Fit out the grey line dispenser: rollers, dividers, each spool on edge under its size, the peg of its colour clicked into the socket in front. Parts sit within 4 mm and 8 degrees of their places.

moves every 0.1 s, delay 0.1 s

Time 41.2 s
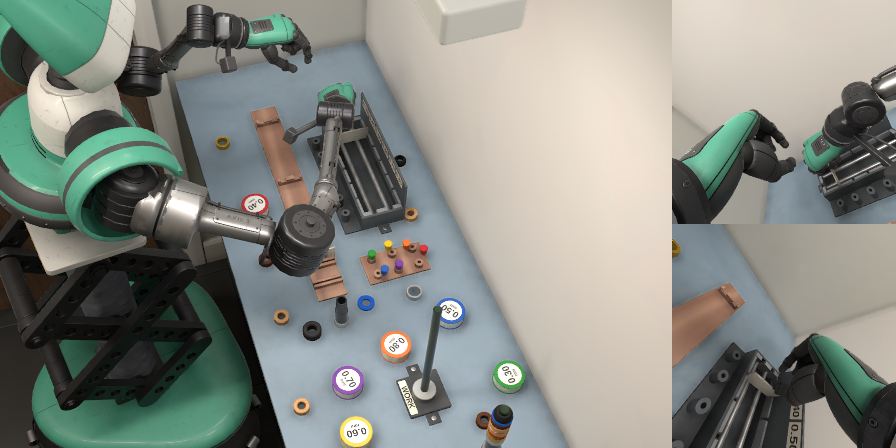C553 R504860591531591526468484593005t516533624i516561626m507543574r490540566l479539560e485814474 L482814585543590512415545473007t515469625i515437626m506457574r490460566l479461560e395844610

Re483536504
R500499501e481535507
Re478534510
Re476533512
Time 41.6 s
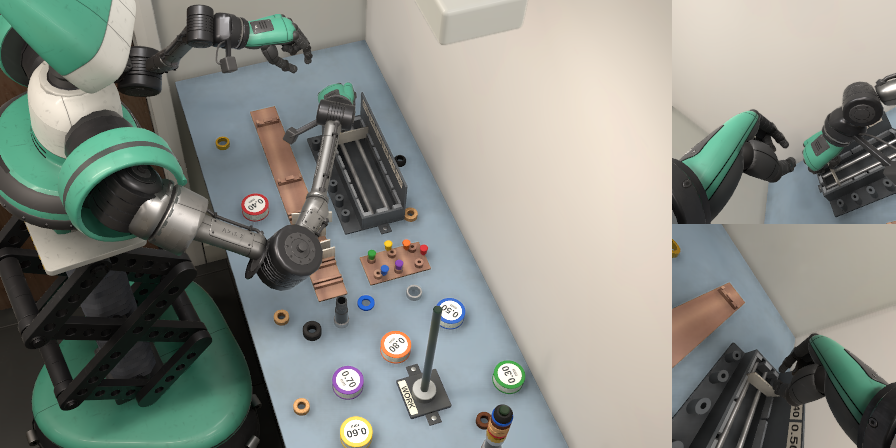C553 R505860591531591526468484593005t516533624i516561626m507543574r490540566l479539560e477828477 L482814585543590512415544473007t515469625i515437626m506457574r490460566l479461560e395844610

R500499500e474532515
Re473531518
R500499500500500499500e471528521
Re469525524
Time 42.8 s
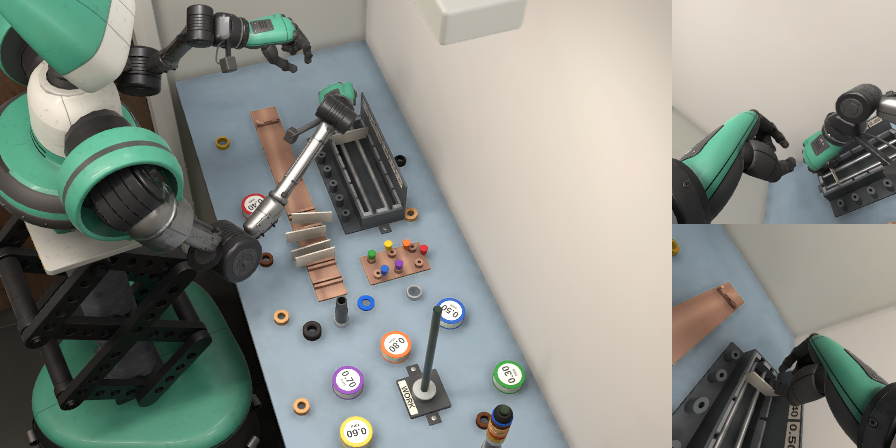C553 R505860591531591526467485593005t516533624i516561626m507543574r490540566l479539560e451849496 L482814585543590512415545473007t515469625i515437626m506457574r490460566l479461560e395844610

R499500499
R498500492e502502488
R496501482501500501500e505503475
R494502468502500501500e506503457
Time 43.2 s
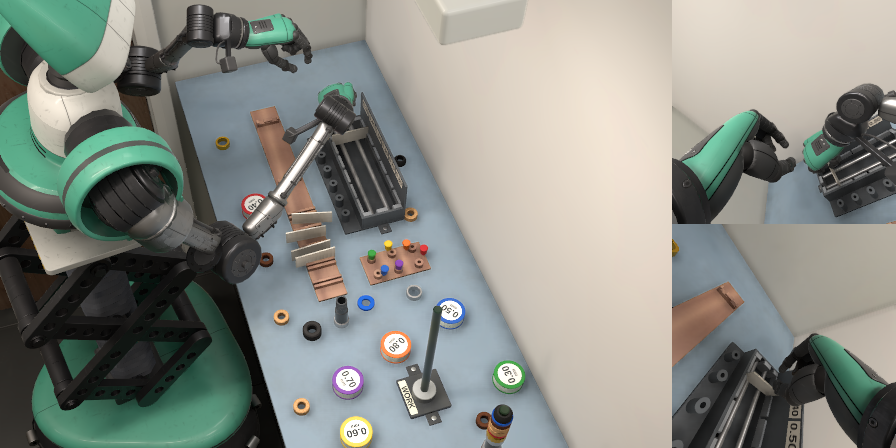C553 R504860589532591526468485594005t516533624i516561626m507543574r490540566l479539560e452849492 L482815585543590512415544473007t515469625i515437626m506457574r490460566l479461560e395844610

R492504457502500502500e498505450
R490504450503501502500
R489504447503501502500
R489504445503501502500
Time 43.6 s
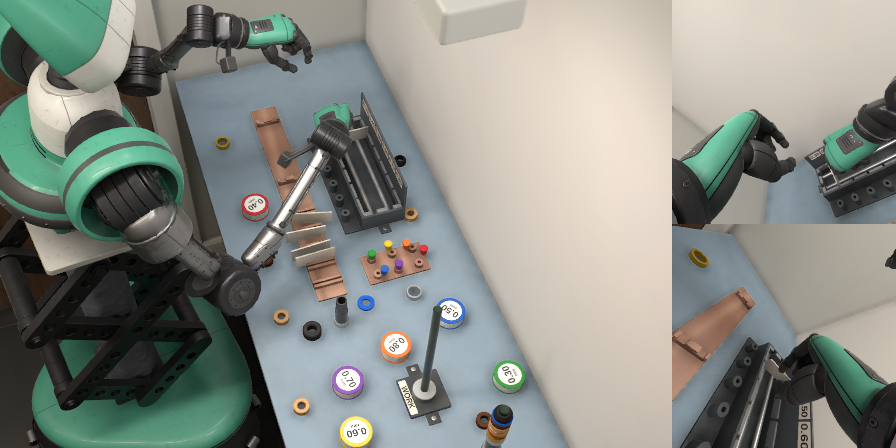C553 R502861574530591528469481593005t516533624i516561626m507543574r490540566l479539560e451851477 L482814585543590512415545473007t515469625i515437626m506457574r490460566l479461560e395844610

R490505444503501503500
R490505445503501503500
R490505445502500502500e469496460
R490505445502500502500
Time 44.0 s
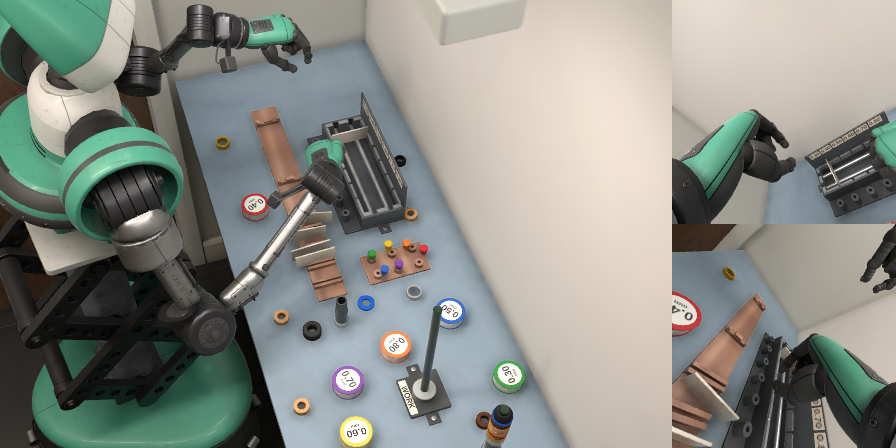C553 R497863552528590532471476593005t516533624i516561626m507543574r490540566l479539560e441851457 L482815585543590512415545473007t515469625i515437626m506457574r490460566l479461560e395844610

R490505444502501503500
R490505444503501503500
R490505445503501502500e463490475
R491506451502501502500e466492482
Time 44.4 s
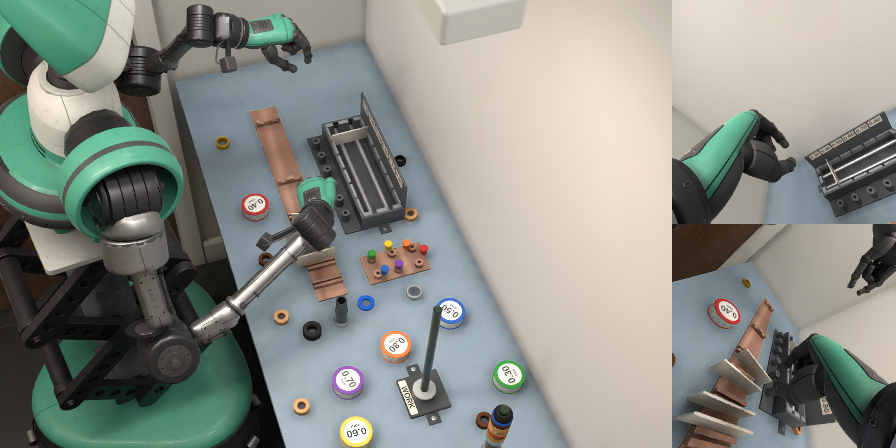C553 R493865528525590536473470592005t516533624i516561626m507543574r490540566l479539560e423847440 L482814585543590512415545473007t515469625i515437626m506457574r490460566l479461560e395844610

R493509459501501502500
R496512473
R498514486
R499510495500500500500
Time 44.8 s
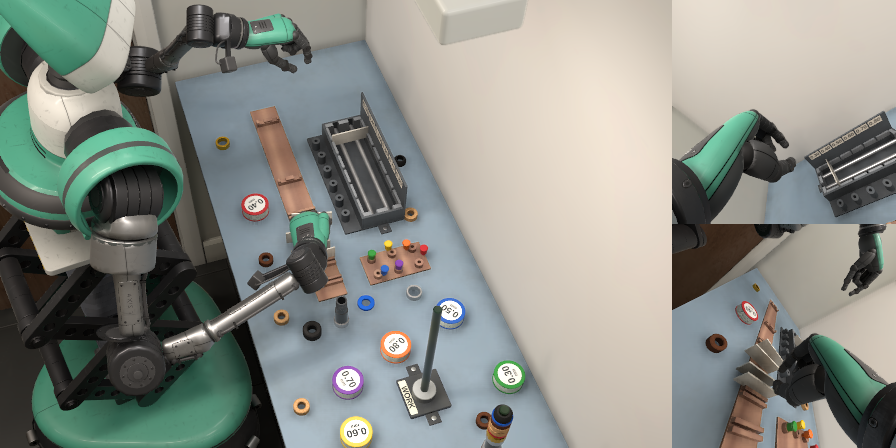C553 R490868514524589538474468591005t516533624i516561626m507543574r490540566l479539560e416845437 L482814585543590512415545473007t515469625i515437626m506457574r490460566l479461560e395844610

R500505498
hold
hold
hold
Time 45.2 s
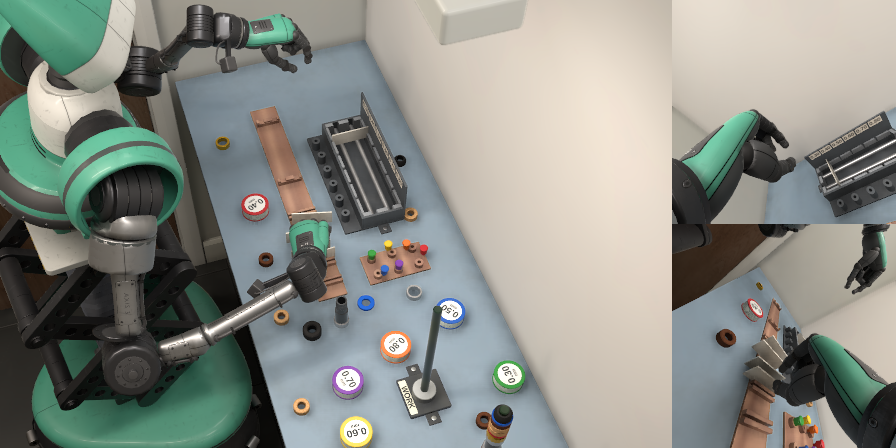C553 R490871513524589538474468591005t516533624i516561626m507543574r490540566l479539560e414845437 L482814585543590512415545473007t515469625i515437626m506457574r490460566l479461560e395844610

R500505501500502501500
R501510502500504501500
R500513502
R500512501
R500511500
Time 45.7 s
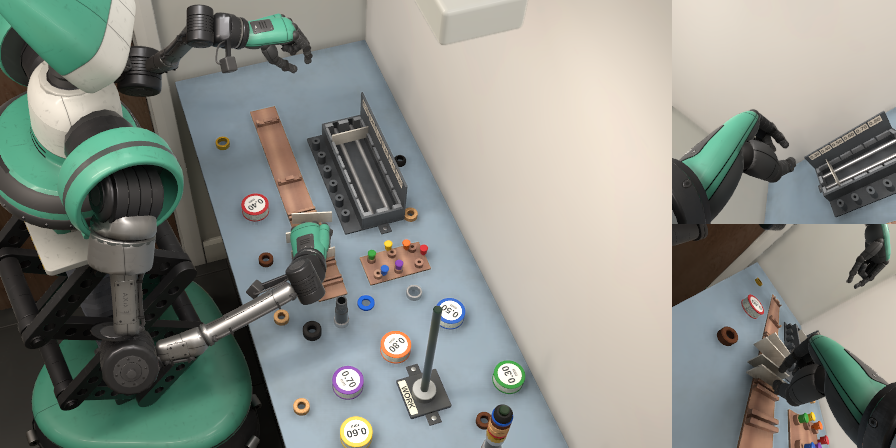C553 R490875513524590537478468592005t516533624i516561626m507543574r490540566l479539560e413846438 L482814585543590512415545473007t515469625i515437626m506457574r490460566l479461560e395844610

R500509500
R500506500
hold
Rt500498501
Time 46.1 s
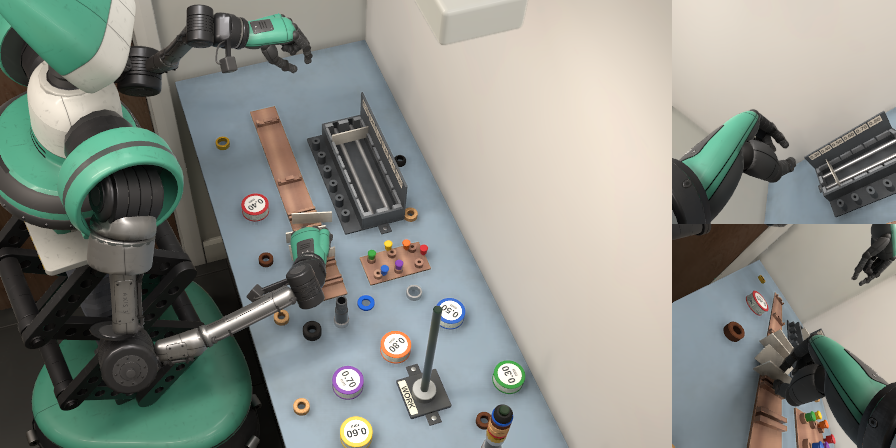C553 R491877513525590537478468592003t515534623i516561626m507543574r490540566l479539560e412846439 L482814585543590512415545473007t515469625i515437626m506457574r490460566l479461560e395844610

hold
hold
Rt500497501
Rt500502501i500494500
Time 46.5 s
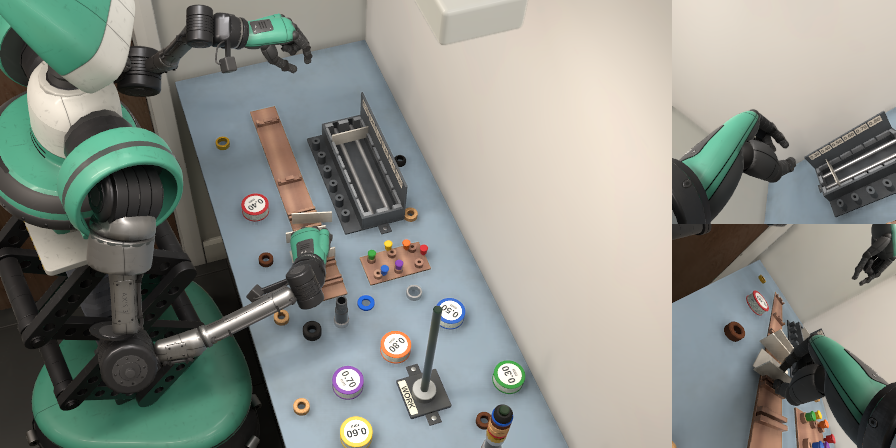C553 R490877513525590537478468592003t515534624i516561626m507543574r490540566l479539560e412846439 L482814585543590512415545473007t515469625i515437626m506457574r490460566l479461560e395844610

Rt500503501
Ri500493500
R500501500t501504500i501493499
Rt501504500
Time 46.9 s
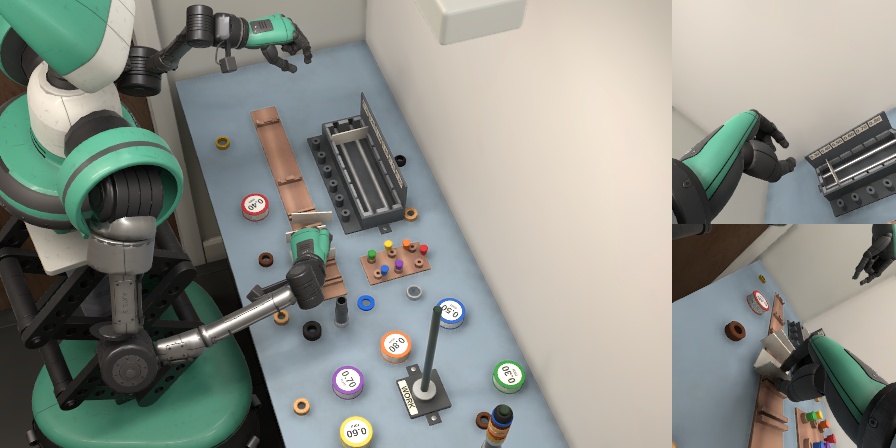C553 R491878513525590537478468592000t515538624i516556626m507543574r490540566l479539560e412846439 L482815585543590512415545473007t515469625i515437626m506457574r490460566l479461560e395844610

Rt500501499i500497499
Rt501505498i501494498l500500499
Rt501509496i502490496m500500497r500500497l500500497
Rt501512496i502488496
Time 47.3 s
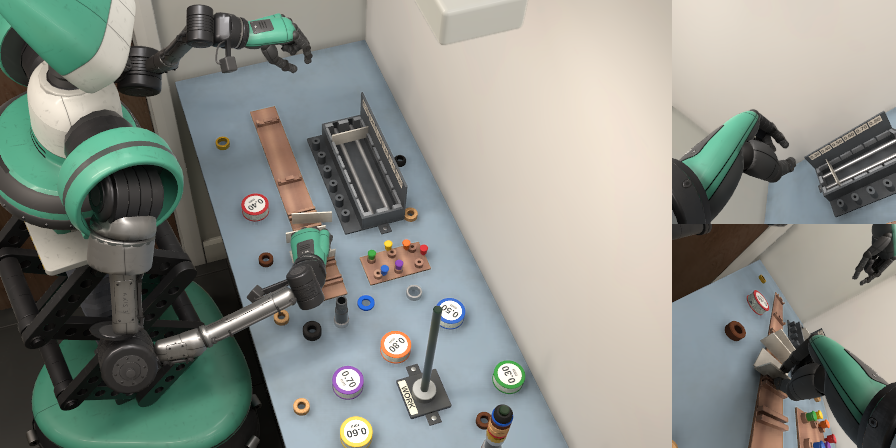C553 R491878513524590537478468592000t515538624i516553626m507543574r490540566l479539559e412846439 L482814585543590512415545473007t515469625i515437626m506457574r490460566l479461560e395844610

Rm500500497r500500497
R500499500m500500497r500500497l501501498
R500491500m500500497l501501498
R500481500m500500497r500500497l501501498
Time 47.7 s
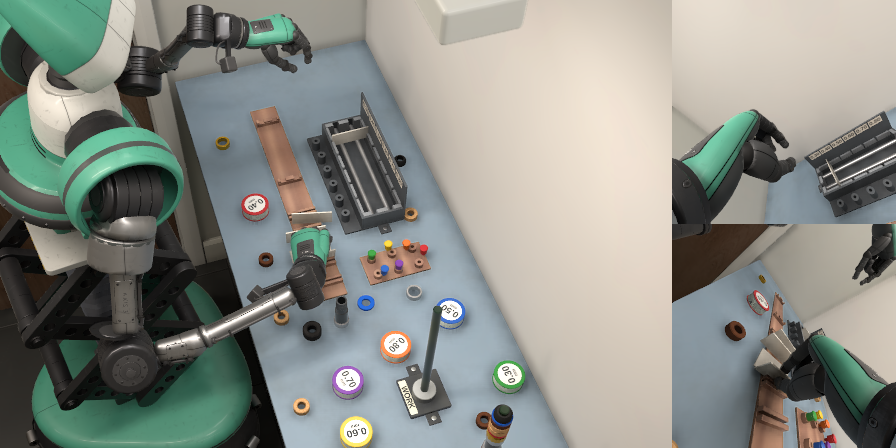C553 R491878513524590537478468592000t515539624i516552626m507543570r490540562l479540557e412846439 L482814585543590512415545473007t515469625i515437626m506457574r490460566l479461560e395844610

R500472503m500500497r500500497l500500498
R502467507
R507474523499500499500m500500497r500501497l500500498
R512485541497500499500
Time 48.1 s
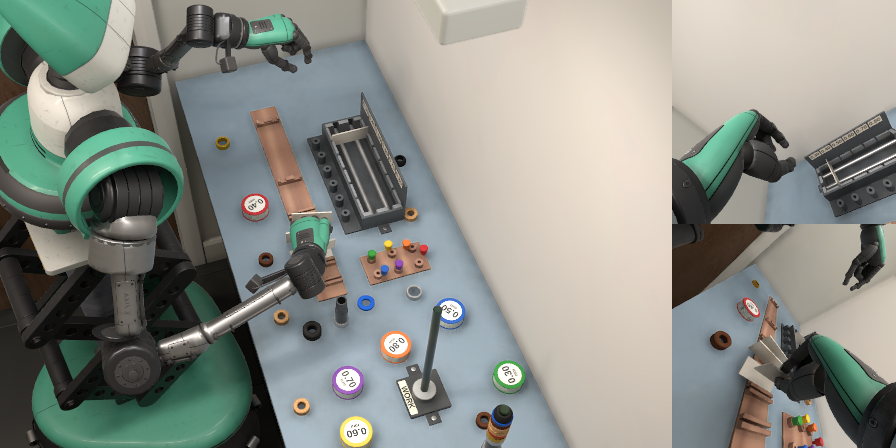C553 R491868514525590537478468592000t515539624i517552626m507543566r490540559l479540554e415845437 L482814585543590512415545473007t515469625i515437626m506457574r490460566l479461560e395844610

R516494554496500499500e543510522
R517496557495500498500m500501498r500501499l500501498e545511529
R517497558496500498500e544510535
R516497558496499498500e542507540
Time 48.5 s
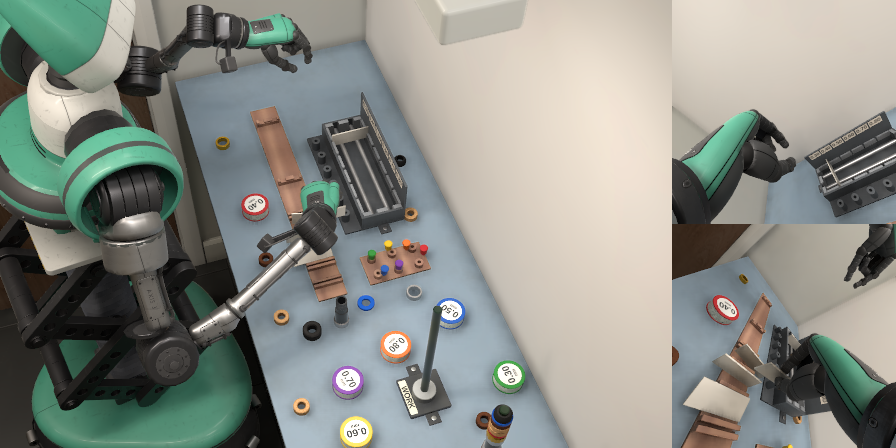C553 R496864533526591532477474594000t515539624i517552626m507544564r490541557l478541552e431849445 L482814585543590512415545473007t515469625i515437626m506457574r490460566l479461560e395844610

R517496558496499498500t502511496m500501499r499501499e539504545
R517496558496500498500
R517497558496500499500
R516497558496500499500
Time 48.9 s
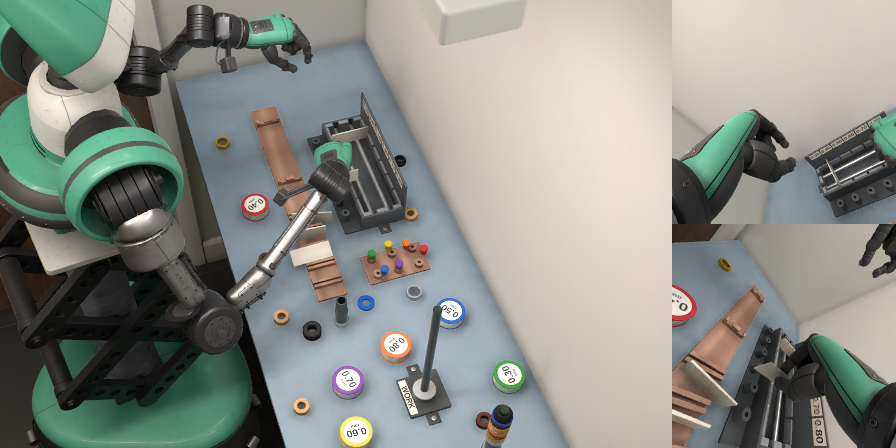C553 R504863559528593526476481595000t515539624i517552626m507545562r490542556l478541551e450850467 L482814585543590512415545473007t515469625i515437626m506457574r490460566l479461560e395844610

R515498553496499498500
R513500547497499498500
R510505533498500499500
R506510519499500499500
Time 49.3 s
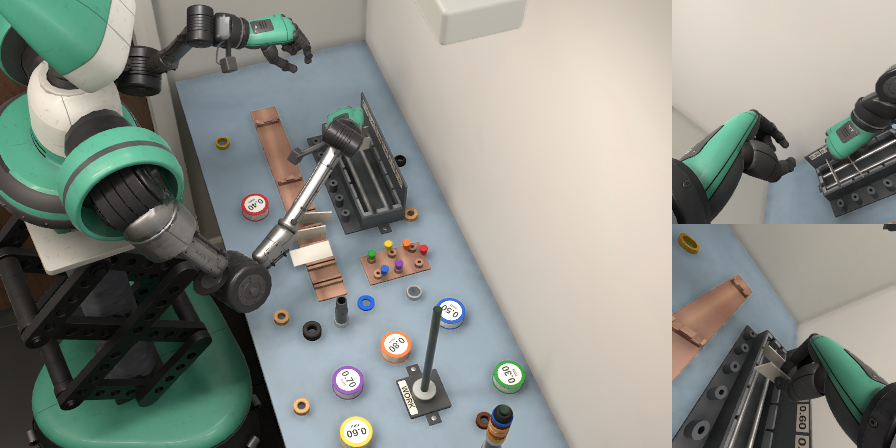C553 R509862577529593521475486596000t515539624i517552626m507545562r490542556l478541551e458847481 L482815585543590512415545473007t515469625i515437626m506457574r490460566l479461560e395844610

R503510507
R501506502
R500502500
hold
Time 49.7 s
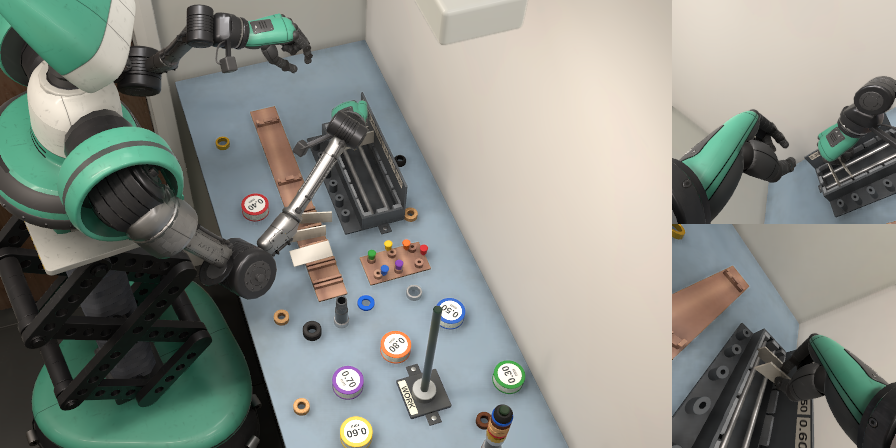C553 R511865582530593520475487596000t515539624i517552626m507545562r490542556l478541551e459846485 L482814585543590512415545473007t515469625i515437626m506457574r490460566l479461560e395844610

hold
hold
R500502500501501500500
R500504500503502501500
R499505500503502501500
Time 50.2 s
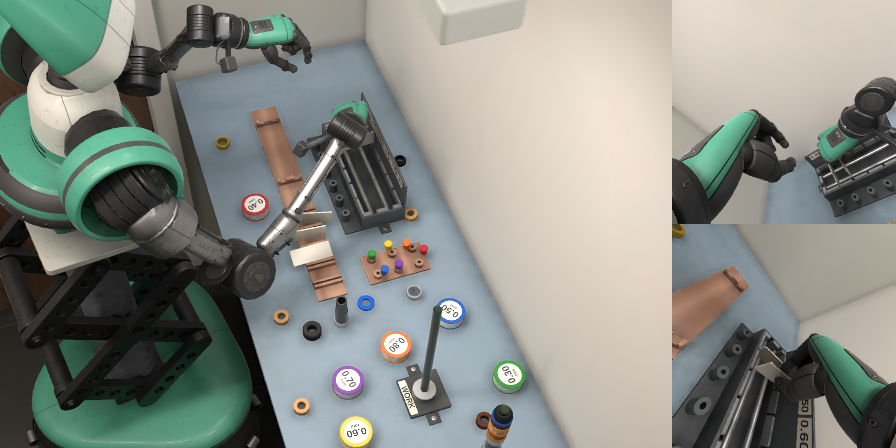C553 R511866582530593520475487596000t515539624i517552626m507545562r490542556l478541551e458846485 L482814585543590512415545473007t515469625i515437626m506457574r490460566l479461560e395844610

R499504499503501500500
hold
R500501500
hold
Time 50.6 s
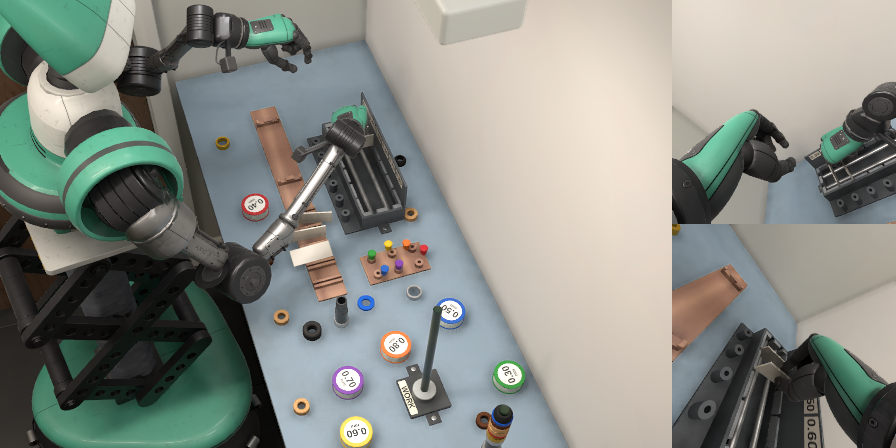C553 R511868582530593523477483596000t515539624i517552626m507545562r490542556l478541551e456848484 L482815585543590512415545473007t515469625i515437626m506457574r490460566l479461560e395844610

hold
hold
R501500500500500501500
R502501501500500502500
R502503501
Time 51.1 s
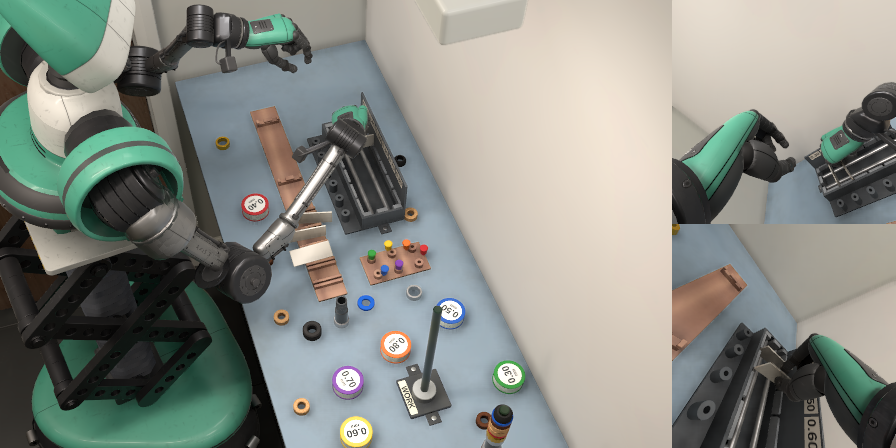C553 R511868582529593523477483596000t515539624i517552626m507545562r490542556l478541551e457847484 L482814585543590512415545473007t515469625i515437626m506457574r490460566l479461560e395844610

R501505500
R500507500
R500508499
R499508500
